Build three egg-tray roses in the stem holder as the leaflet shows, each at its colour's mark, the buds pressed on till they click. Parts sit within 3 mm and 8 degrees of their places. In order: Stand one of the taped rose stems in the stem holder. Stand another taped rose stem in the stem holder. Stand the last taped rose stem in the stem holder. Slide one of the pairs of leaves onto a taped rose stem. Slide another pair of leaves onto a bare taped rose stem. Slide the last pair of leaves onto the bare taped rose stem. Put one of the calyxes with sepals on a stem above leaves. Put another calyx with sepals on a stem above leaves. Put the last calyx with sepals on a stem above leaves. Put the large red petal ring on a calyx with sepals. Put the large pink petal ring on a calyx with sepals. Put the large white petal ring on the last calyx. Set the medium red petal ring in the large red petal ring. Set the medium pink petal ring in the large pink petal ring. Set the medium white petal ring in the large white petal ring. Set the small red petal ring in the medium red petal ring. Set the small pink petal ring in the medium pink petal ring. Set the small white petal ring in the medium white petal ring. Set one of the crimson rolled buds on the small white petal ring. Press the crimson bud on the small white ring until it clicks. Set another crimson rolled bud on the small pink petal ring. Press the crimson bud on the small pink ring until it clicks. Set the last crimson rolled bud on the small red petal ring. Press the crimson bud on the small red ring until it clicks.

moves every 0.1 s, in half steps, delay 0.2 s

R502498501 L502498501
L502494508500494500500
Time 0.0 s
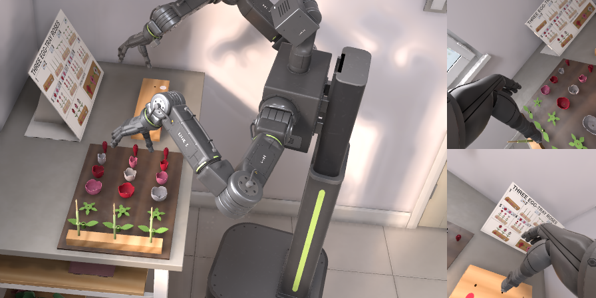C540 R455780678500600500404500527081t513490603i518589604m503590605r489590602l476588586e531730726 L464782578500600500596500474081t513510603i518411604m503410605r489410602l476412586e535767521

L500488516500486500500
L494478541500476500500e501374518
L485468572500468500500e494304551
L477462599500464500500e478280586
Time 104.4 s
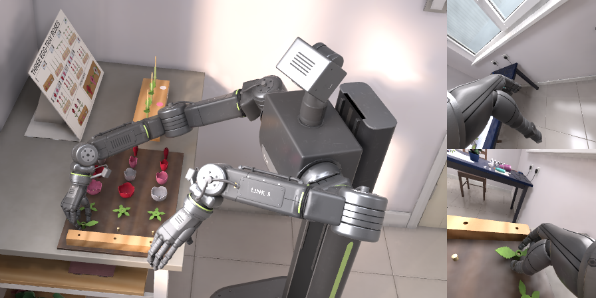C540 R430845559529594481446500416015t513520604i513559606m505537562r491534556l482533550e492794625 L496763470500600500580500560081t513510603i518411604m503410605r489410602l476412586e586710456

Rt500505500i500494500
R502498500
Rt500505500i500494500
Rt500504500i501493500
Rt500504500i501494500
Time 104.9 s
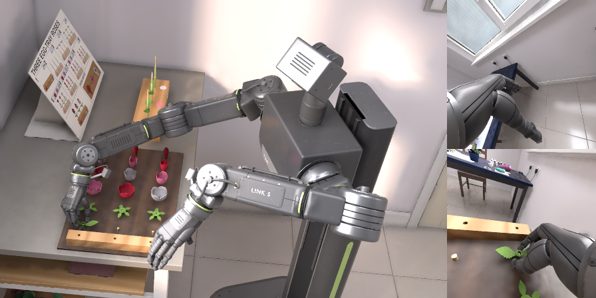C540 R430845559529594481446500416009t513524605i513554606m505537562r491534556l482533550e492794625 L496763470500600500580500560081t513510603i518411604m503410605r489410602l476412586e586710456

Rt500504500i501493500
Ri500498499
R502498501t501504498i501493497r500500499
Rt501509497i502488496m500500497r500500498l501500498
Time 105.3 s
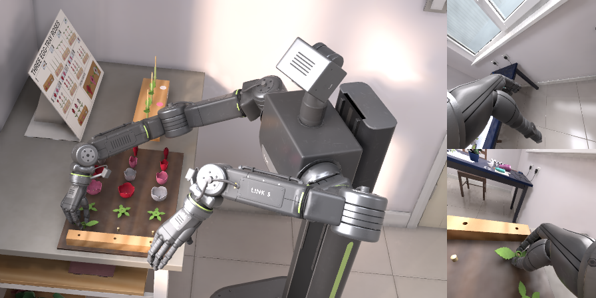C540 R430845559529594481446500416004t513527605i513550607m505537562r491534556l482533550e492794624 L496763470500600500580500560081t513510603i518411604m503410605r489410602l476412586e586710456

Ri502488496r500500497
R502488501
R502474501m500500497r500500498l501500498
R503456503500502500500r500500498e492480518
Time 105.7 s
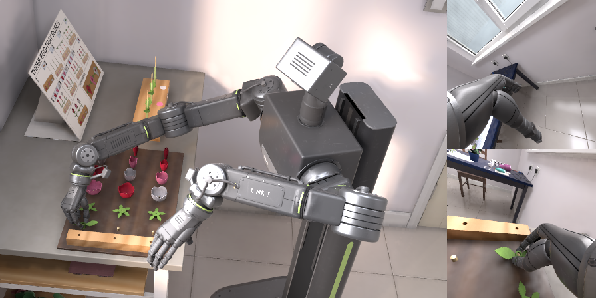C540 R430845559529594481446500416002t513528604i514549606m505537559r491533553l482533548e492794624 L496763470500600500580500560081t513510603i518411604m503410605r489410602l476412586e586710456

R503446505500506500500m500500497r500500498l500500498
R508442525500512500500
R515438560500520500500i501491497m500500498r500500498l500500498
R522440596500526500500
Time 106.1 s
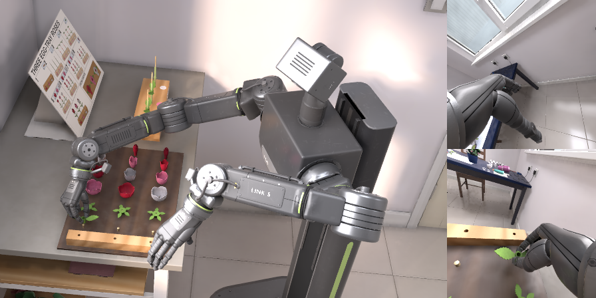C540 R430838559528594481444500417003t513528604i514548606m505537556r492533551l482533546e491792627 L496763470500600500580500560081t513510603i518411604m503410605r489410602l476412586e586710456

R528440621500532500500m500500498r500501498l500501498
R531442630498534500500
R531444632498534499500
R531446632500534498500m500501498r500501499l500501499
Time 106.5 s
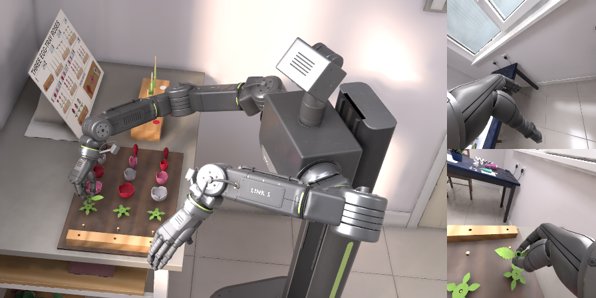C540 R433829574524594477432500427003t513528604i513548606m505537554r492534549l482533544e495789645 L496763470500600500580500560081t513510603i518411604m503410605r489410602l476412586e586710456

R529444633500532498500
R529444633500534498500
R532444634500534498500e573430593
R531444632500534498500r500501499
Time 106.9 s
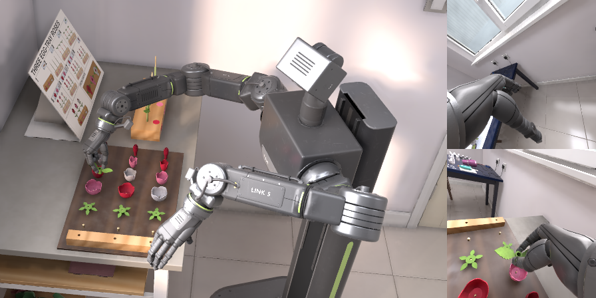C540 R438820595519594472419499441003t513528604i513548606m505538552r492535548l482535543e506783665 L496763470500600500580500560081t513510603i518411604m503410605r489410602l476412586e585710456

R531444632500534498500
R531446632500534498500
R529444633500534498500
R529444633500534500500
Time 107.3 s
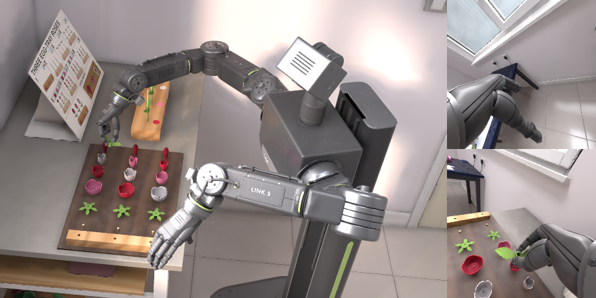C540 R443811617514594468409499458003t513528604i513548606m505538552r492536547l482535543e519771680 L496763470500600500580500560081t513510603i518411604m503410605r489410602l476412586e585710456

R529444631502534500500
R531446632502534500500
R531446630501534498500
R531450632500534500500
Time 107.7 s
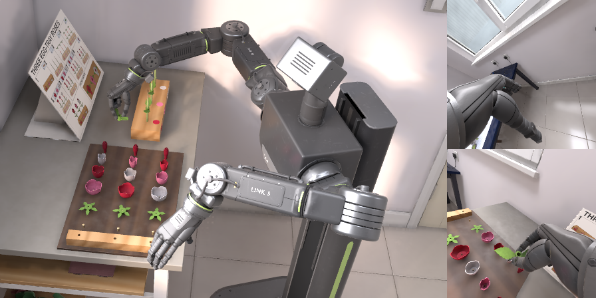C540 R448802638507594466403499477003t513528604i513548606m505538552r492536547l482535543e534757688 L496763470500600500580500560081t513510603i518411604m503410605r489410602l476412586e585710456

R532458634500534500500
R533468638500534500500
R533478638500534500500
R533486640502536500500
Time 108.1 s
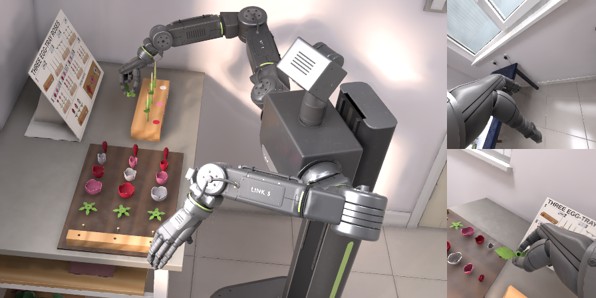C540 R452794660501594465400499496003t513528604i513548606m505538552r492536547l482535543e547745690 L496763470500600500580500560081t513510603i518411604m503410605r489410602l476412586e585710456

R533492640502536500500
R535496640502534500500
R533498640500534500500
R533498638500534500500
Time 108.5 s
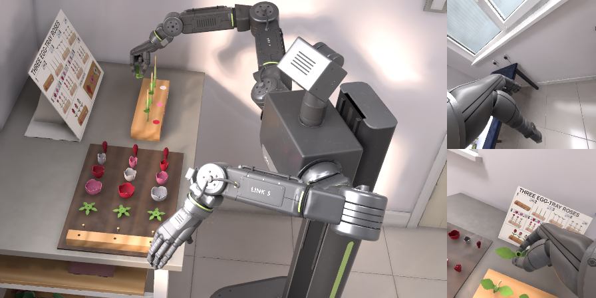C540 R458792683494594466401500516003t513528604i513548606m505538552r492536547l482535543e556740690 L496763470500600500580500560081t513510603i518411604m503410605r489410602l476412586e585710456

R533498640502534500500
R533498638502534500500
R533500638502536500500
R532500626502532500500
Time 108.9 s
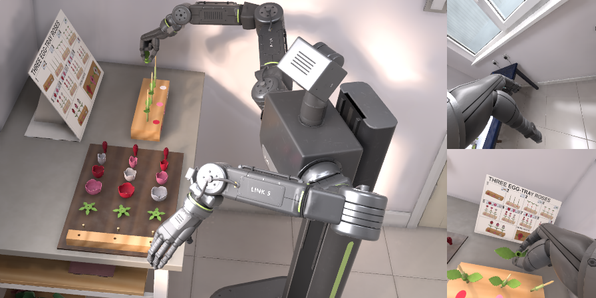C540 R463792707487594467406500535003t513528604i513548606m505538552r492536547l482535543e560740691 L496763470500600500580500560081t513510603i518411604m503410605r489410602l476412586e585710456

R527498607502528500500
R519498576502520500500
R510498541
hold
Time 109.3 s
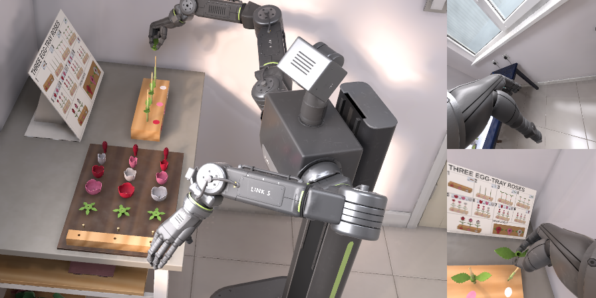C540 R467792727482594470414500551003t513528604i513548606m505538552r492536547l482535543e560743691 L496763471500600500580500560081t513510603i518411604m503410605r489410602l476412586e585710456

hold
hold
hold
hold
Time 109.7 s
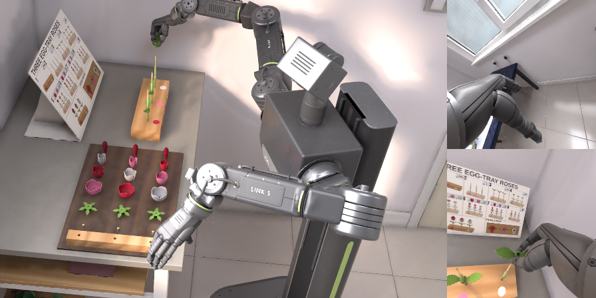C540 R468792731481594471416500554003t513528604i513548606m505538552r492536547l482535543e558743691 L496763470500600500580500560081t513510603i518411604m503410605r489410602l476412586e585710456

R504498499
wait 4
R503498495
hold
hold
hold
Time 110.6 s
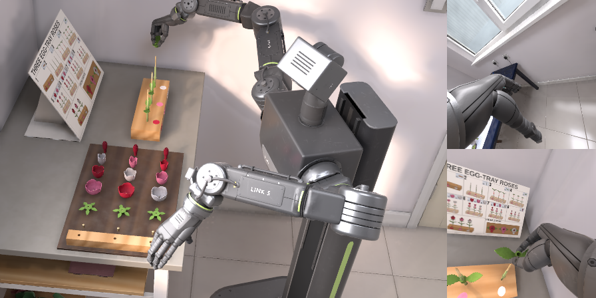C540 R468792730481594471416500554003t513528604i513548606m505538552r492536547l482535543e559743691 L496763471500600500580500560081t513510603i518411604m503410605r489410602l476412586e585710456

hold
R501510498500498500500
R501522496500496500500
R501532496500494500500
R501534496
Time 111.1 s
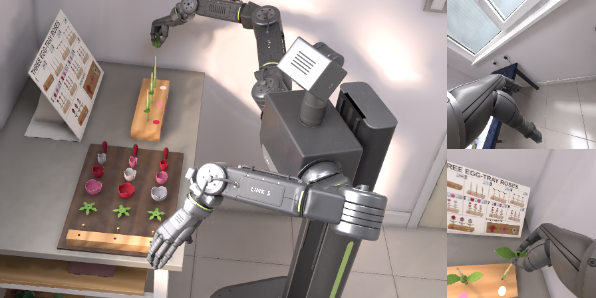C540 R468793730482594471415500553003t513528604i513548606m505538552r492536547l482535543e559743691 L496763470500600500580500560081t513510603i518411604m503410605r489410602l476412586e585710456

R501532498
R501528498
R501526498
R503528497
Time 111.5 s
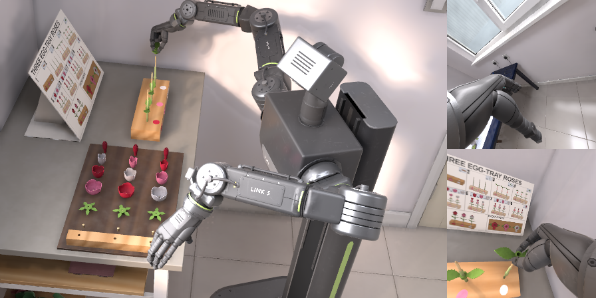C540 R468799730482594470414500551003t513528604i513548606m505538552r492536547l482535543e558746692 L496763471500600500580500560081t513510603i518411604m503410605r489410602l476412586e585710456

R504532499
R504536499
R504538499
R502536500
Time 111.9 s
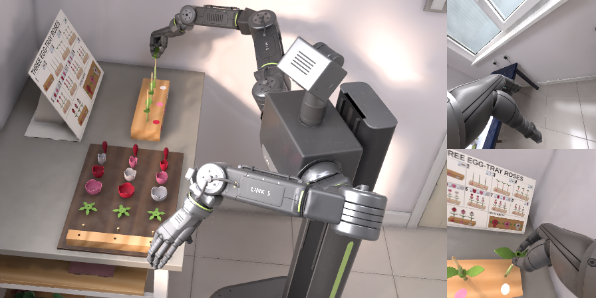C540 R468804730482594470414500551003t513528604i513548606m505538552r492536547l482535543e557747692 L496763470500600500580500560081t513510603i518411604m503410605r489410602l476412586e585710456

R502532500
R502524500
R504516499
hold
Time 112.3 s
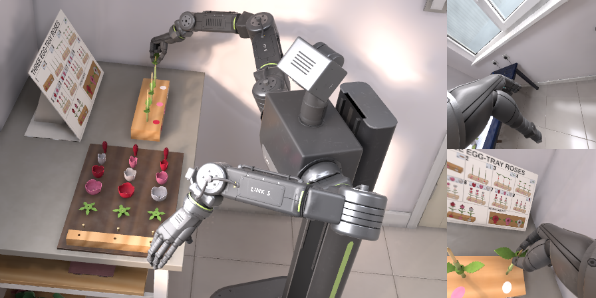C540 R468811730482594470414500551003t513528604i513548606m505538552r492536547l482535543e556750692 L496763471500600500580500560081t513510603i518411604m503410605r489410602l476412586e585710456

hold
hold
hold
hold
hold
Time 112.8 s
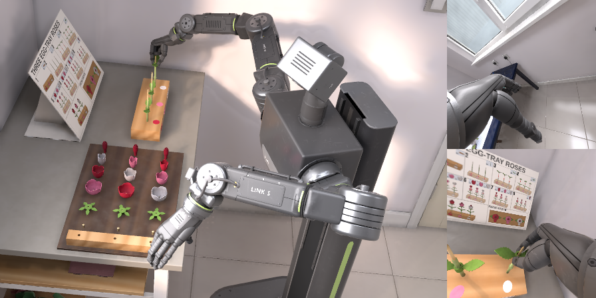C540 R468812730482594470414500551003t513528604i513548606m505538552r492536547l482535543e556751692 L496763471500600500580500560081t513510603i518411604m503410605r489410602l476412586e585710456

R502500500
R502502501
R500504502
R502504500
R502506500
R504506499
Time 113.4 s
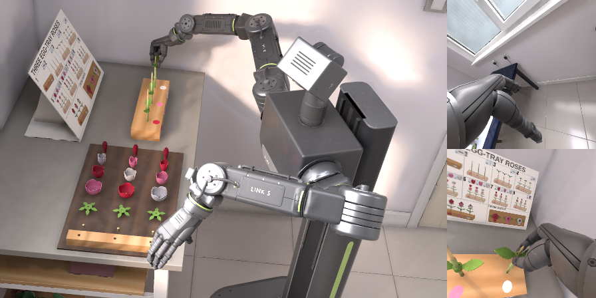C540 R468813730482594470414500551003t513528604i513548606m505538552r492536547l482535543e555751692 L496763471500600500580500560081t513510603i518411604m503410605r489410602l476412586e585710456

hold
hold
hold
hold
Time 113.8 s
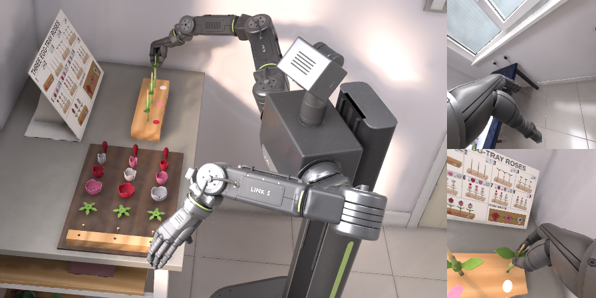C540 R468814730482594470414500551003t513528604i513548606m505538552r492536547l482535543e555752692 L496763471500600500580500560081t513510603i518411604m503410605r489410602l476412586e585710456

R501506498
R501516498
R502526500
R502532500
R504536499
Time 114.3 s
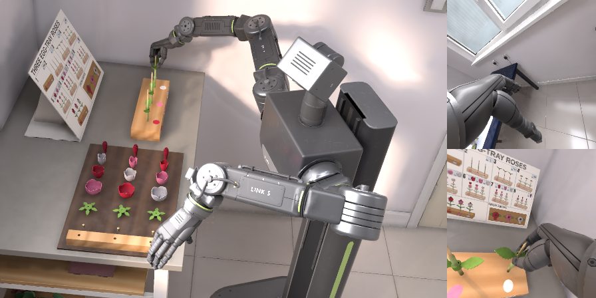C540 R468816730482594470414500551003t513528604i513548606m505538552r492536547l482535543e555752692 L496763470500600500580500560081t513510603i518411604m503410605r489410602l476412586e585710456

R503536497
R504532499
R502524500
R502514500
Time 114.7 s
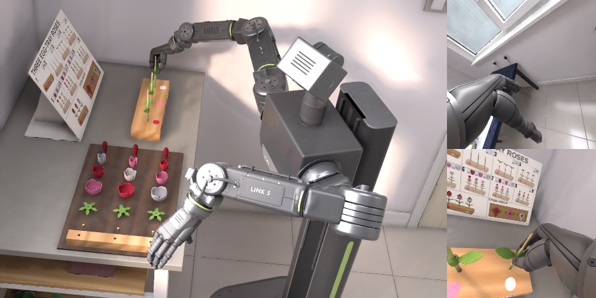C540 R468822730482594470414500551003t513528604i513548606m505538552r492536547l482535543e553755692 L496763471500600500580500560081t513510603i518411604m503410605r489410602l476412586e585710456

hold
hold
hold
Rt501507498i501493498
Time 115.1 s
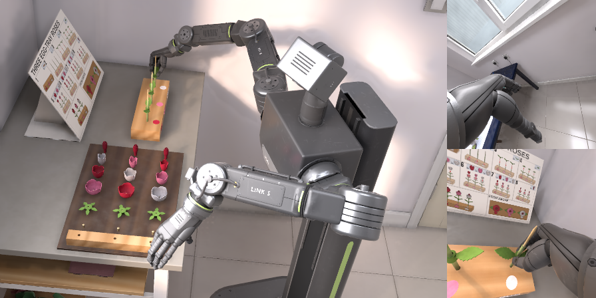C540 R468825730482594470414500551003t513528604i513548606m505538552r492536547l482535543e552756692 L496763470500600500580500560081t513510603i518411604m503410605r489410602l476412586e585710456

Rt500503499i500498499
Rt500499500i500501500
Rt500499500i500501500
Rt500498500i500501500
Rt500497500i500502500
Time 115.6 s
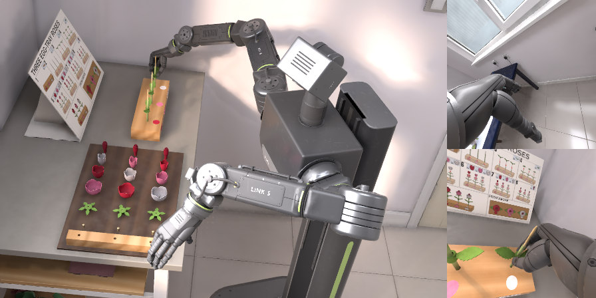C540 R468825730482594470414500551005t513526604i513550606m505538552r492536547l482535543e552756692 L496763471500600500580500560081t513510603i518411604m503410605r489410602l476412586e585710456

Rt500494500i499507500m500500501r500499501l500500501
Rt500494500i499508500m500497503r500498503l501498502
Rt500497500m500498506r500499505l500499504
Rm500499504l500499503
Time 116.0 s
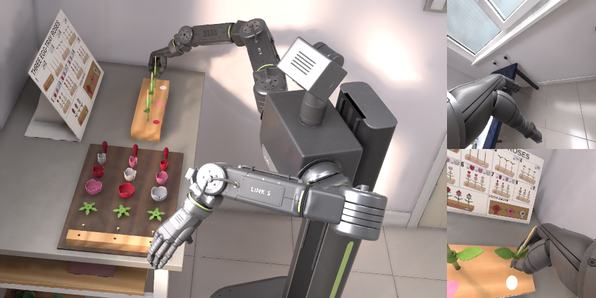C540 R468825730482594470414500551012t512522605i513554606m505538553r492535548l482535543e552756692 L496763470500600500580500560081t513510603i518411604m503410605r489410602l476412586e585710456

Rm500500503r500500502
Rm500500502r500500502l500500501
R504494499l500500501
R504478499m500500502r500500502
R502456500m500500502r500500502l501500501
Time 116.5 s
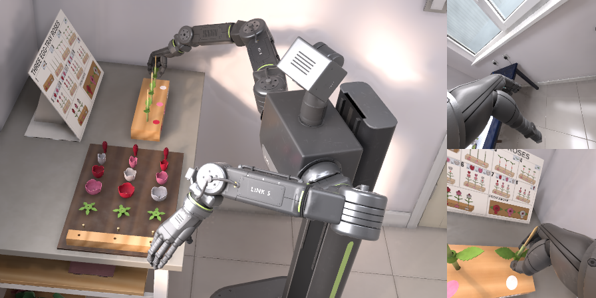C540 R468825730482594470414500551015t512520604i512559606m506536558r492534553l482533547e552756692 L496763470500600500580500560081t513510603i518411604m503410605r489410602l476412586e585710456

R502432500l501500503
R504418499m500500502l501500502
R503410497
R504408499
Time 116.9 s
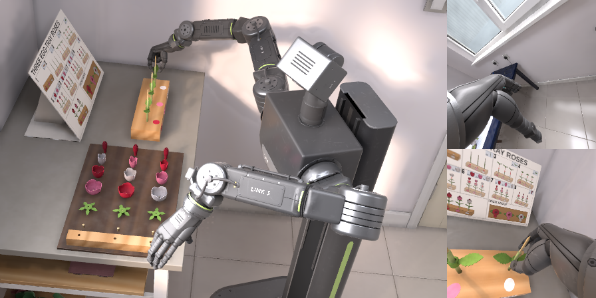C540 R468818730482594471414500551014t512520605i512559606m506536560r492534555l482533549e554754692 L496763471500600500580500560081t513510603i518411604m503410605r489410602l476412586e585710456

R501412498m500501501
R502422500
R501446498
hold
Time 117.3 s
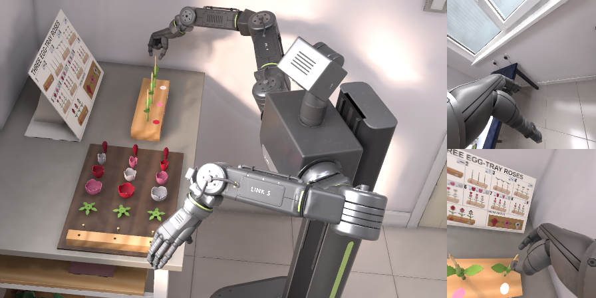C540 R468803730482594471414500551015t512520605i512559606m506536562r492534555l483533550e557749692 L496763470500600500580500560081t513510603i518411604m503410605r489410602l476412586e585710456

hold
hold
hold
R499496471502492501500
R495496439504486501500
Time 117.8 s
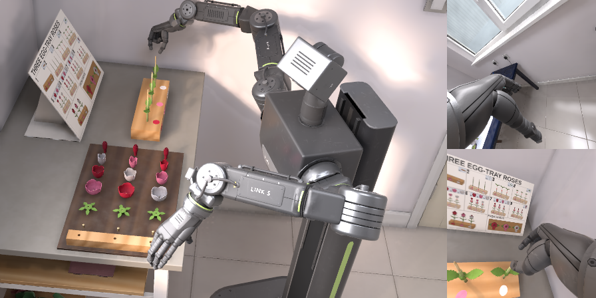C540 R468799730482594470414500551015t512520605i512559606m506536562r492534555l483533550e558747692 L496763471500600500580500560081t513510603i518411604m503410605r489410602l476412586e585710456

R486496403506478500500e517468494
R478496380508474500500e511466493
R472498365510470499500
R469498359511468501500
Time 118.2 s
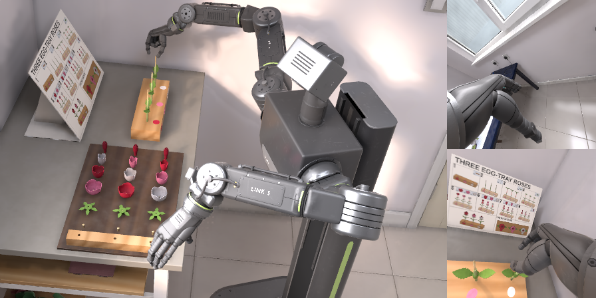C540 R466798720484595472410498544015t512520605i512559606m506536562r492534555l483533550e560744691 L496763471500600500580500560081t513510603i518411604m503410605r489410602l476412586e585710456

R468498357509466502500
R468498357509466502500
R472498356508466500500
R478500355508468500500
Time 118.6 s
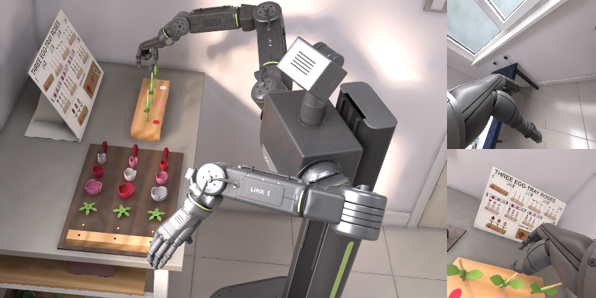C540 R460798698489596476404496528015t512520605i512559606m506536562r492534555l483533550e559739690 L496763470500600500580500560081t513510603i518411604m503410605r489410602l476412586e585710456

R486506355508468500500
R493514357509468502500
R501524357509468502500
R508532360509470502500
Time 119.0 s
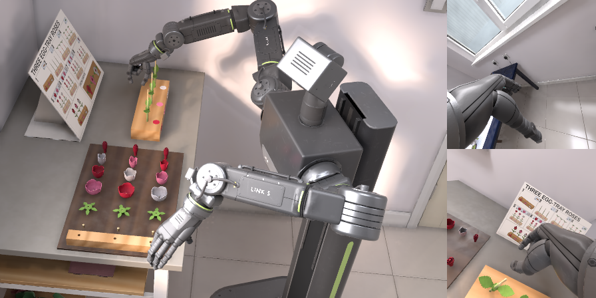C540 R456799675494598480401495509015t512520605i512559606m506536562r492534555l483533550e555737689 L496763470500600500580500560081t513510603i518411604m503410605r489410602l476412586e585710456

R515540362506472500500
R520546365506472500500
R526548368506472500500
R533548370507472502500
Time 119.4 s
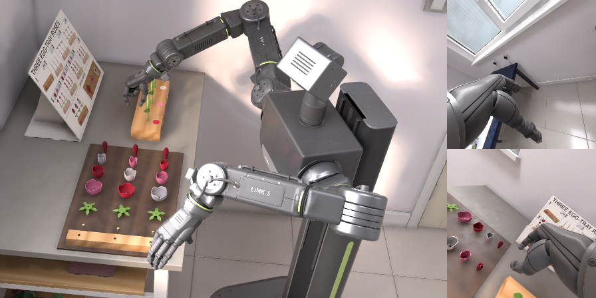C540 R457805652496599484400495492015t512520605i512559606m506536562r492534555l483533550e548738689 L496763470500600500580500560081t513510603i518411604m503410605r489410602l476412586e585710456

R539548370509474502500
R542546372508474500500
R544546371508474500500
R546546373506476500500
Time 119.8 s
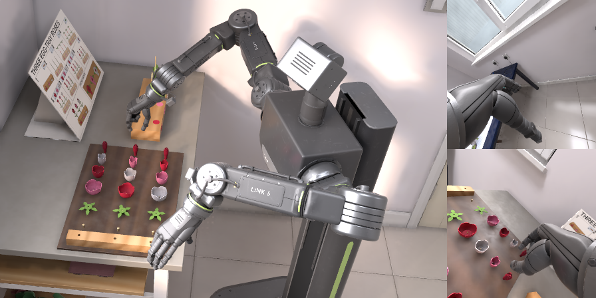C540 R462813631498599488403495477015t512520605i512559606m506536562r492534555l483533550e540747689 L496763470500600500580500560081t513510603i518411604m503410605r489410602l476412586e585710456

R549546374506476500500
R551544374506476500500
R553544373506476500500
R553544373506476500500
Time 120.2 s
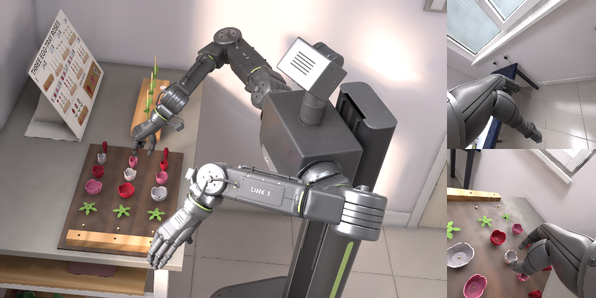C540 R469821610500600492407497463015t512520605i512559606m506536562r492534555l483533550e530763687 L496763470500600500580500560081t513510603i518411604m503410605r489410602l476412586e585710456

R551544374507476502500
R547544377508476500500
R539538393506478500500
R530530414506482500500
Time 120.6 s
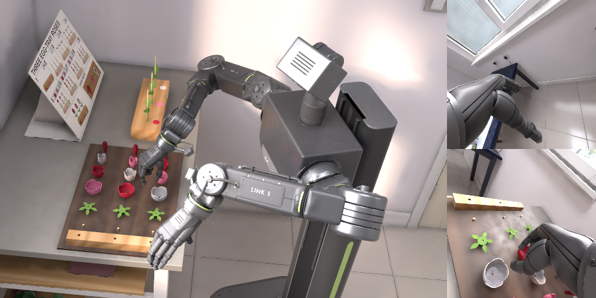C540 R477829589500600496413498451015t512520605i512559606m506536562r492534555l483533550e520783677 L496763470500600500580500560081t513510603i518411604m503410605r489410602l476412586e585710456

R520518448e476534454
Re486514477
hold
hold
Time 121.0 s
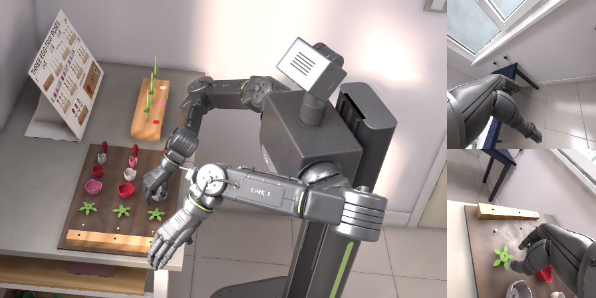C540 R481834576500600500418500443015t512520605i512559606m506536562r492534555l483533550e513797664 L496763470500600500580500560081t513510603i518411604m503410605r489410602l476412586e585710456

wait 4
R500500502
hold
R500502502
R500500502
hold
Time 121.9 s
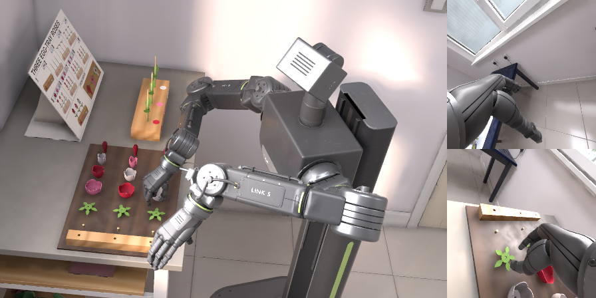C540 R481834575500600500418500443015t512520605i512559606m506536562r492534555l483533550e513797664 L496763470500600500580500560081t513510603i518411604m503410605r489410602l476412586e585710456

hold
R502516500t500496500i500504499
R502536500500502500500
R502548500500504500500
R502550501i500501500
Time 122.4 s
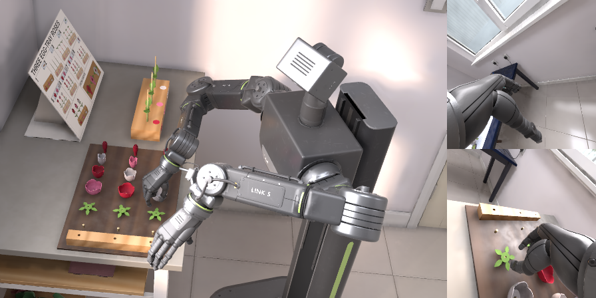C540 R481835575500600500418500443016t512520605i512560606m506536562r492534555l483533550e513797664 L496763470500600500580500560081t513510603i518411604m503410605r489410602l476412586e585710456

R502542501
R502534501
R502522500
hold
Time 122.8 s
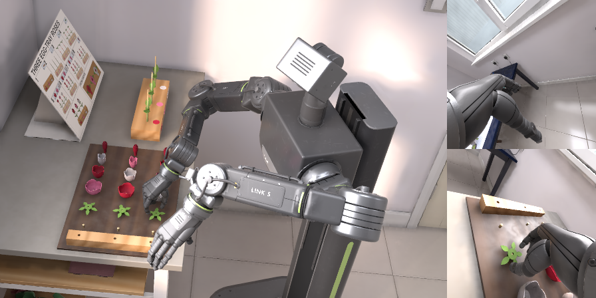C540 R481843575500600500417500444020t512516604i512563605m506536562r492534555l483533550e515800663 L496763470500600500580500560081t513510603i518411604m503410605r489410602l476412586e585710456

hold
hold
hold
Rt500505500i500496500
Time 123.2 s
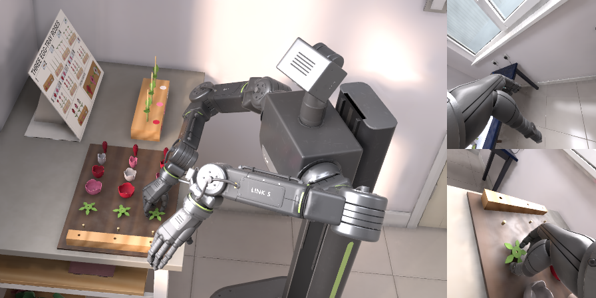C540 R481845575500600500417500444021t512516604i512563605m506536562r492534555l483533550e516801663 L496763470500600500580500560081t513510603i518411604m503410605r489410602l476412586e585710456

hold
Rt500505500i500495500
Rt500505500i500495500
Rt500504500
Rt500504500i500495500
Rt501502499i501497499
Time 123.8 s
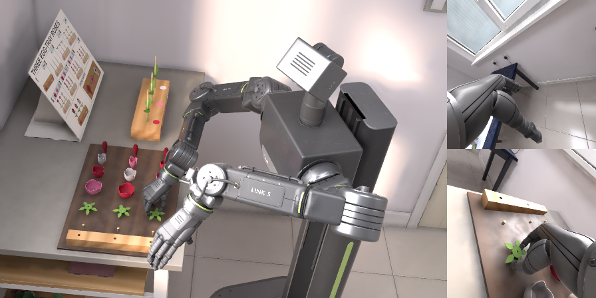C540 R481845575500600500417500444013t512522605i512558605m506536562r492534555l483533550e516801663 L496763470500600500580500560081t513510603i518411604m503410605r489410602l476412586e585710456

Rt501507498i502493498m500500498r500500499l500500499
Rt501509497i502492497m500500497r500500497l500500498
Ri501492498
R500490502m500500497l500500498
